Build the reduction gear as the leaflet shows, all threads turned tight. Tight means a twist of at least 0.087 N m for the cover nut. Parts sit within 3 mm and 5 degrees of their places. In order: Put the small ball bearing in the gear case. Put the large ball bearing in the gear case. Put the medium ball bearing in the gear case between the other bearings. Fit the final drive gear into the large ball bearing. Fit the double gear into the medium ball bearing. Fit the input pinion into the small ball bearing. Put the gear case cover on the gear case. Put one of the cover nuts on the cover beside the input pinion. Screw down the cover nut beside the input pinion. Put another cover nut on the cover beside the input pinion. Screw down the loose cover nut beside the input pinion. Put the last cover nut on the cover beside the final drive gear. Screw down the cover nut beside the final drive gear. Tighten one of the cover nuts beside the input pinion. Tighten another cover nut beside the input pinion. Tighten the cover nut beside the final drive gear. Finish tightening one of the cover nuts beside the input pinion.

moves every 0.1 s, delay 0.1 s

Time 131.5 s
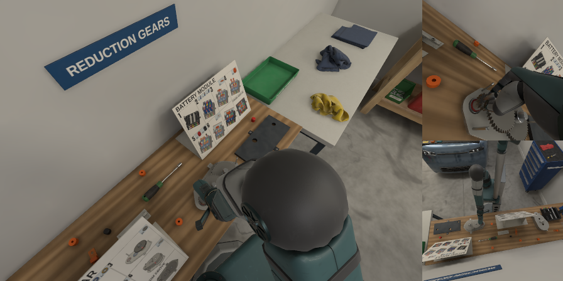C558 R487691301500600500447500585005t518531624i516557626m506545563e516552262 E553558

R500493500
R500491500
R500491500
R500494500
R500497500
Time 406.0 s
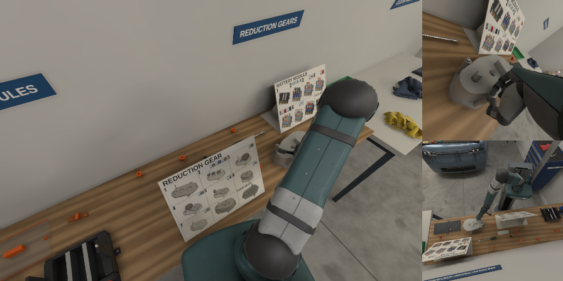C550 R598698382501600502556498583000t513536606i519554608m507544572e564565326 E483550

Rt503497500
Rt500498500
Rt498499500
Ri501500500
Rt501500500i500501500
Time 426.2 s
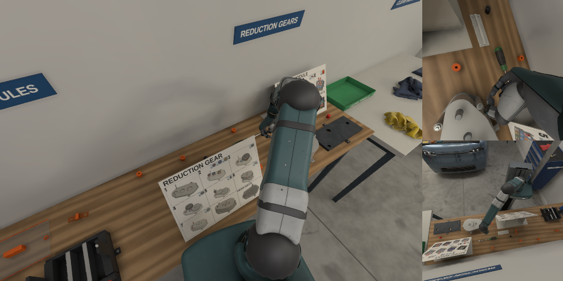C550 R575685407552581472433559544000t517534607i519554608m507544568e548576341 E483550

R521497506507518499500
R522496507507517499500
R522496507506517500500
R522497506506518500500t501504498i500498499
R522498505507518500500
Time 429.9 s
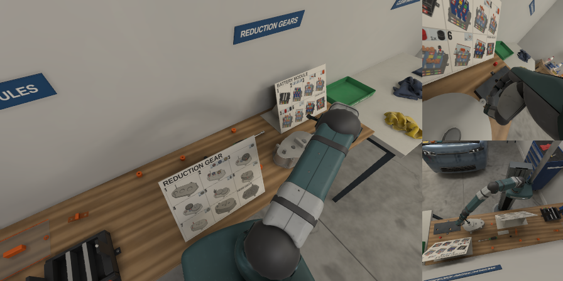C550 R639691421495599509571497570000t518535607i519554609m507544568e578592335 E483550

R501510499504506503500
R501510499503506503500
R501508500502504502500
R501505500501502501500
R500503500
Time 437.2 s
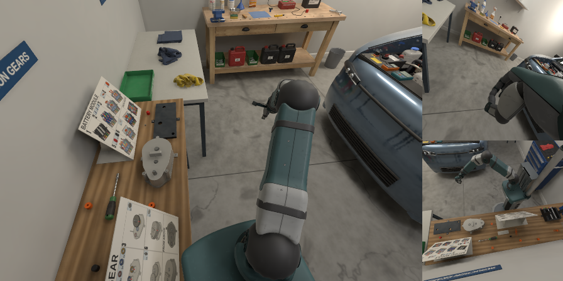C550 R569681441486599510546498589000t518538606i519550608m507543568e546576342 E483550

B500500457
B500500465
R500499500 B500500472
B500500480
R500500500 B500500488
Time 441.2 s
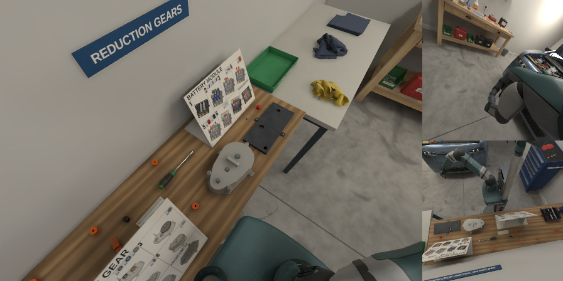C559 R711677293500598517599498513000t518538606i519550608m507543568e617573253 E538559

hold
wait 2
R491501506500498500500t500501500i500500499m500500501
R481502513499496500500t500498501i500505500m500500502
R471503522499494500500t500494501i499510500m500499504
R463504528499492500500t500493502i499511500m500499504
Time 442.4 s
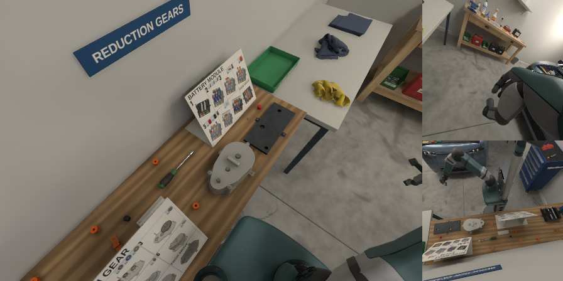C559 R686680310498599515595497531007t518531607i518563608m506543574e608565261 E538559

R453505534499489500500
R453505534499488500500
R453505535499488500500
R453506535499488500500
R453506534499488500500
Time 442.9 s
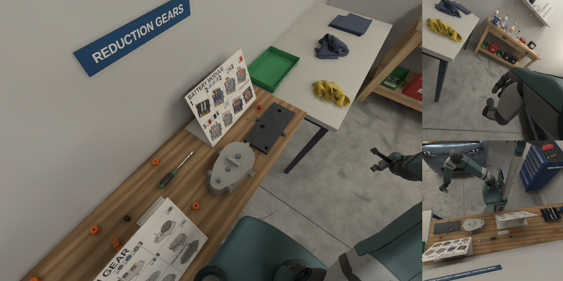C559 R662683327497599512586497550007t518531607i518563608m506543574e599562269 E538559

R453505534499487499500
R453505535499487499500
R453506534499488500500
R453506534499488500500
R453505534499487499500
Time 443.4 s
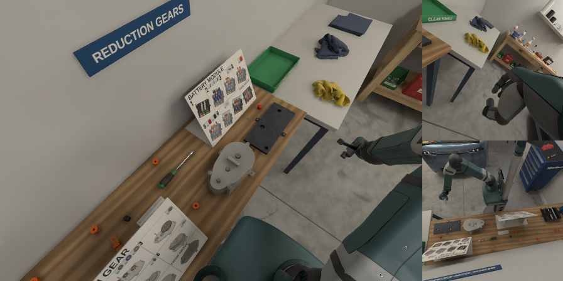C559 R639686344496600509573497569007t518531607i518563608m506543574e590562279 E538559

R453504535500487499500
R453505534500488499500
R452505534500488499500
R452505534499487499500
R452505534499488499500
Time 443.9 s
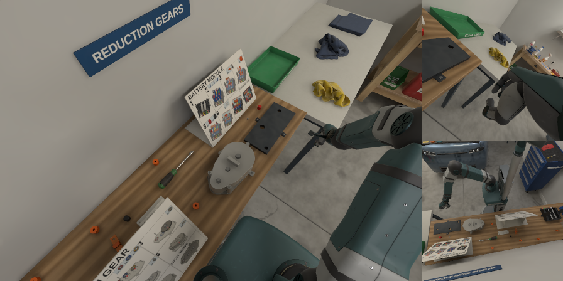C559 R615689361496600506555497583007t518531607i518563608m506543574e581565288 E538559

R453505533500488499500
R453506533500488499500
R452505533500488499500
R452505533499489499500
R452505533500489499500
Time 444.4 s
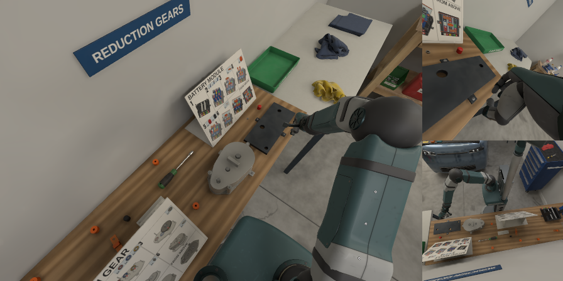C559 R591692378497600504535497593007t518531607i518563608m506543574e570570296 E538559

R453505533500489499500
R453505532500489499500
R453505532500490499500
R453505532500490499500
R454506532500490499500
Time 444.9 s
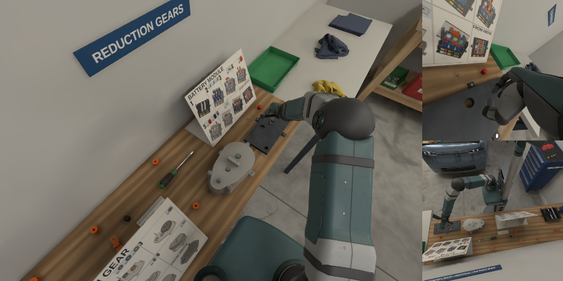C559 R567694396499600502516498599007t518531607i518563608m506543574e559579304 E538559

R457509529500491499500
R463512525501493499500
R474513517501495500500
R485513510
R494509504
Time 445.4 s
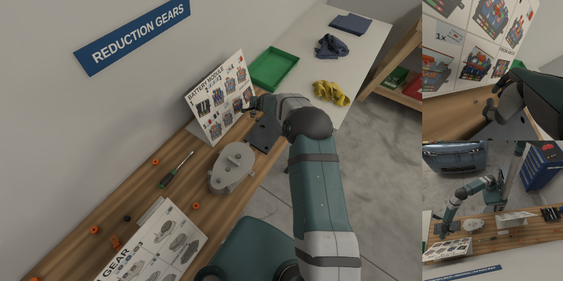C559 R548700409500600502502498600007t518531607i518563608m506543574e550593310 E538559

R498503501
hold
hold
hold
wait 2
R501508499t500498500i500501500
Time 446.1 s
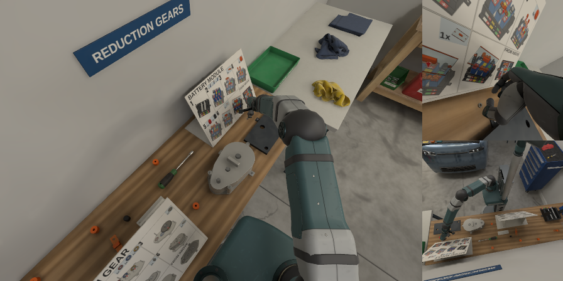C559 R546702410500600502502498600007t518531607i518563608m506543574e549596311 E538559

R502516499
R502521499i500501500
R502520499
R502517499
R501514499
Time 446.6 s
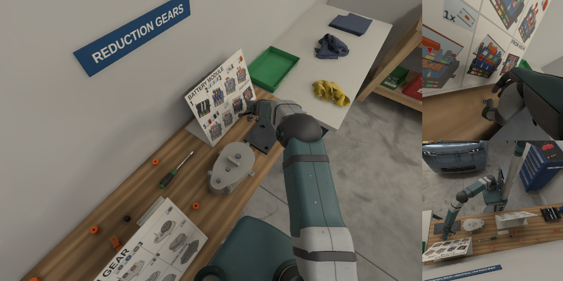C559 R547709410500600502502498600009t518530607i518564608m506543574e549601312 E538559

R500509500
R500506500500500500500
hold
hold
hold
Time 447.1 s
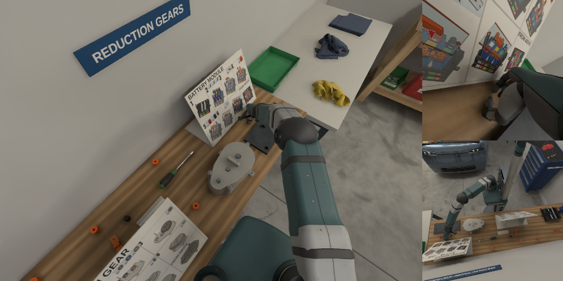C559 R547714410500600502502498600009t518530607i518564608m506543574e549605312 E538559

hold
hold
R500500499
R501501499
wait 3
Rt500505500i500495500
hold
hold
Ri501495500
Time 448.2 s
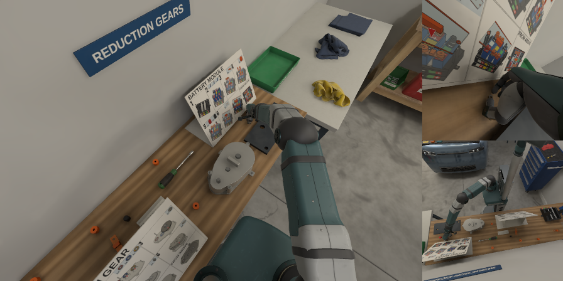C559 R547714410500600502502498600005t518533607i518561608m506543574e550605312 E538559

Rt500501500i501495500
Rt500497500i501495500
Ri500495500
Rt500500499i500499499m500501499
Rt500504498i500498498m500500497
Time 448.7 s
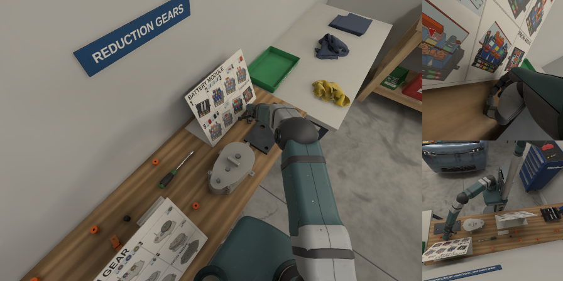C559 R547714410500600502502498600002t518532607i519555608m506543574e550605312 E538559

hold
Rt500504499i500497499m500500497
Rm500500497
Rm500500497
Rm500500497
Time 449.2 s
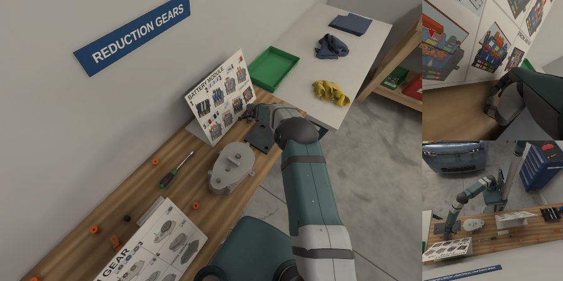C559 R547714410500600502502498600000t518534606i519555608m506543570e550605313 E538559

hold
Rt500501500i500498499m500500499
Rt500499500i500499500m500500501
Rt500498500i500502500m500500502
Rt500495501i499504500
Rt500496501
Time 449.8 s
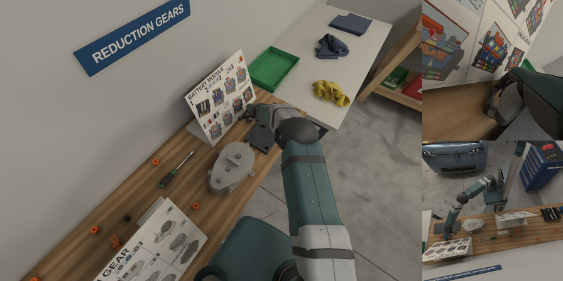C559 R547714410500600502502498600002t518533606i519556608m506543569e550605312 E538559

Rt500499500i499505500m500500501
Rt500502500m500500502
Rm500500502
Rm500500502
Rm500500502
Rm500500502
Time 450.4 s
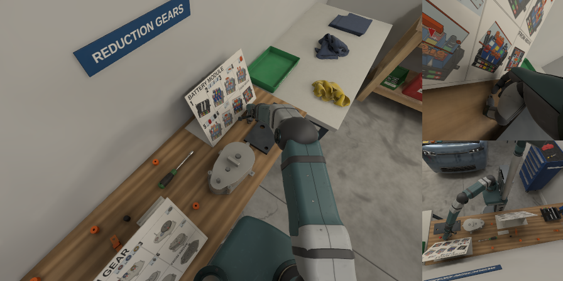C559 R547714410500600502502498600005t518532607i518562608m506543572e550605312 E538559

Rm500500502
R499500500
hold
R498500500
hold
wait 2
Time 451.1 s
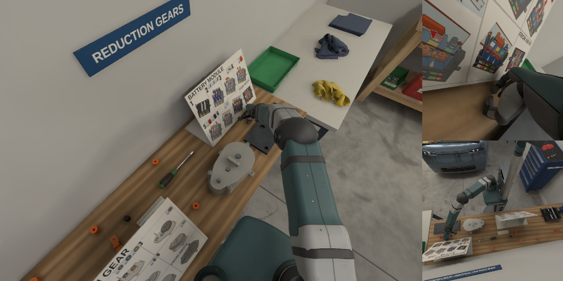C559 R547714410500600502502498600005t518532607i518562608m506543574e549605312 E538559

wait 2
Rt500505500i501495500
hold
Ri501495500
Ri500494500
Rt500498499i500498499
Rt500500497i500497497m500500497
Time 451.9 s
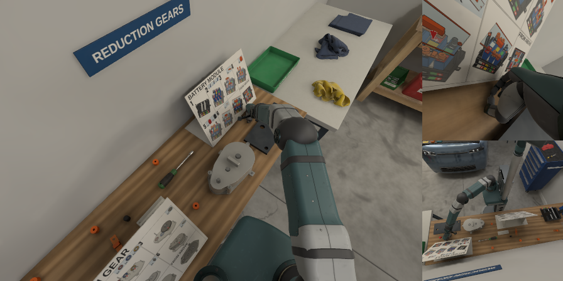C559 R547714410500600502502498600000t517536607i518557609m506543574e549605313 E538559

Rt501502497
Rt501504498i501496498m500500497
Rm500500497
Rm500500497
Rt500504499i500497499m500500497
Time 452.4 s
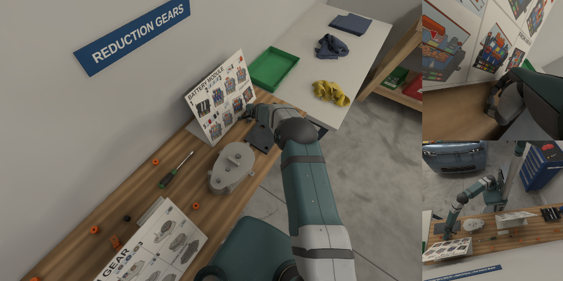C559 R547714410500600502502498600000t518535606i519556608m506543570e549605313 E538559

Rm500500497
hold
Rm500501497
hold
R501498500
R500495500
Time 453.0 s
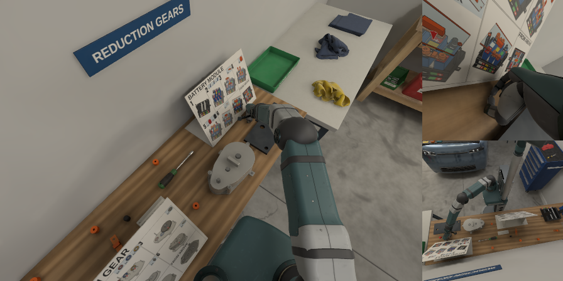C559 R547714410500600502502498600000t518535606i519556608m506544565e549605313 E538559

R500490500
R500485500
R500478498
R500471497
R499466492
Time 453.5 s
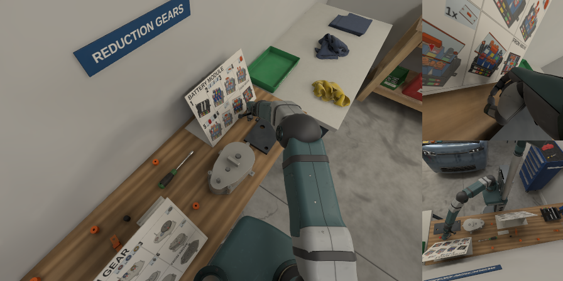C559 R547708410500600502502498600000t518535606i519556608m506544565e549600311 E538559

R498463484
R496466475500499500500
R495472466
R494481460499499500500
R494487457499499500500
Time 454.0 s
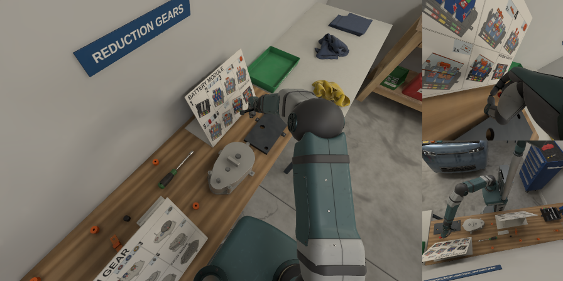C559 R545691400500600503501497600000t518535606i519556608m506544565e549579305 E538559

R494492456499499500500
R494493456499499500500
R493494456499498500500
R493495455
R494497458
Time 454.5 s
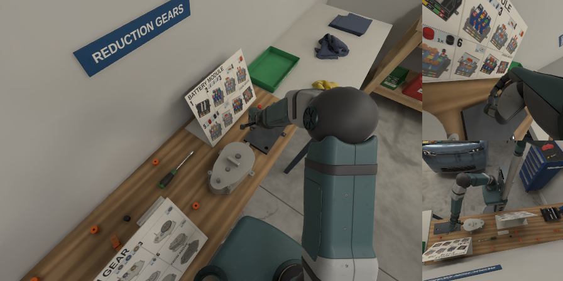C559 R542686377500600503499497600000t518535606i519556608m506544565e547563294 E538559

R494500463500499500500
R495505472
R497509482499499500500
R499509492
R500505497
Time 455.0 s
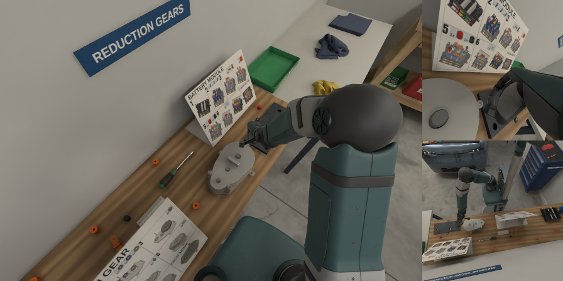C559 R540687360500600503497497600000t518535606i519556608m506544565e546557289 E538559

hold
hold
hold
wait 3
R500505500
R500509500
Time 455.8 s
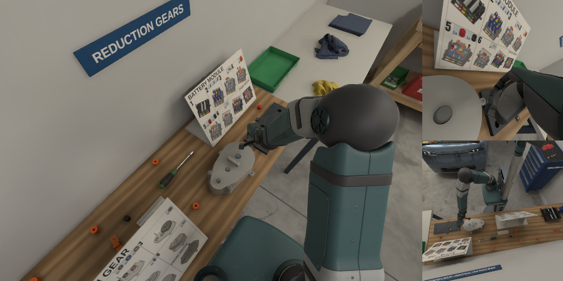C559 R540688359500600502497498600000t518535606i519556608m506544565e546557290 E538559

R500510500
R500508500
R500506500
R500504500
hold
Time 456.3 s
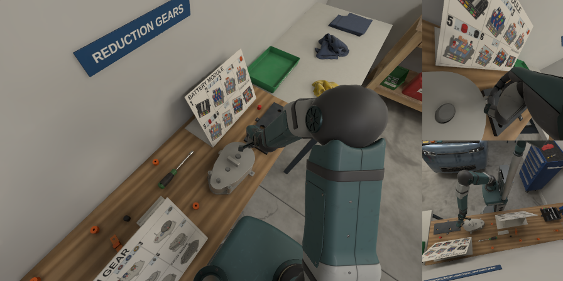C559 R539692359500600502497498600000t518535606i519556608m506544565e546560292 E538559

hold
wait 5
R501501500
R501502500
hold
R500502500
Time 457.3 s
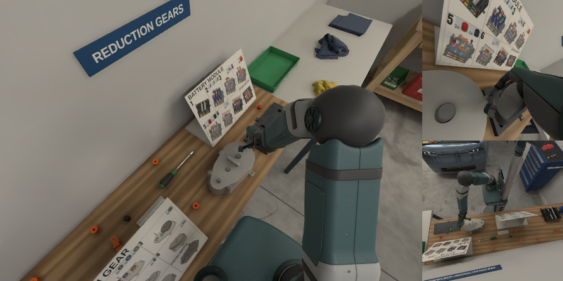C559 R540693359500600502497498600000t518535606i519556608m506544565e546561293 E538559

hold
R500502499
hold
hold
hold
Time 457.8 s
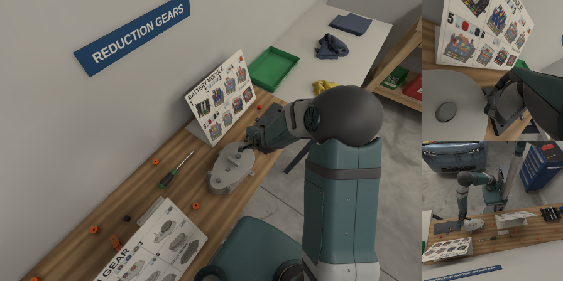C559 R540694359500600502497498600000t517535606i519555608m506544565e546561293 E538559

Ri501497499
Ri501496498
hold
hold
R500501500
R499501500
hold
hold
hold
hold
hold
R500501501
R500501502
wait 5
R500500500
hold
hold
hold
hold
R500500500
hold
Rt502505498i500498499
Rt501503498
Rt500501500i500499500
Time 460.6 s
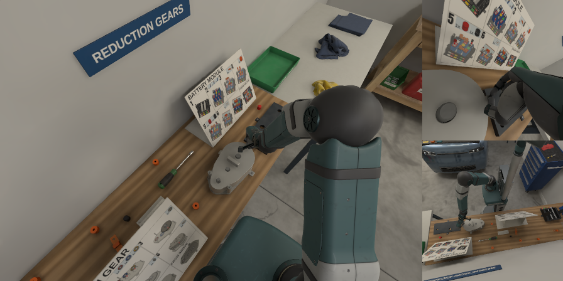C559 R539694359500600502496498600000t517535607i519555608m506544565e546561293 E538559

Rt500498500i500501500
Rt500496501i500504500
Rt500495500
Rt500499500i499506500m500499504
Rm500500506
Rt501502500m500500506
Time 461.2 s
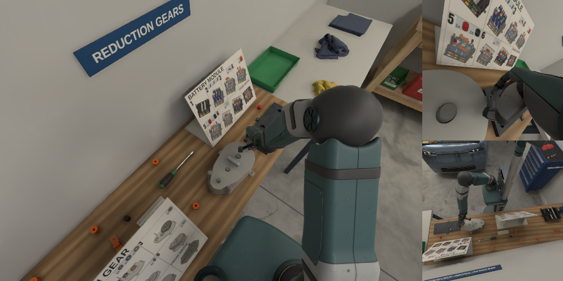C559 R539694359500600502496498600006t517531607i518560608m506544566e546561293 E538559

Rm500500506
hold
Rm500500502
Rm500500501
Rm500500501
hold
R501501499
hold
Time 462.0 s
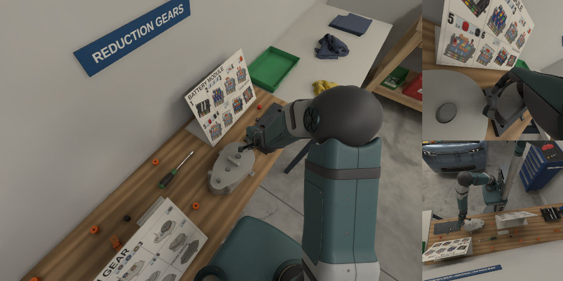C559 R539694359500600502496498600006t518532607i518562608m506543574e546561293 E538559

R500501500
hold
R500500500
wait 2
Rt500505500i501495500
hold
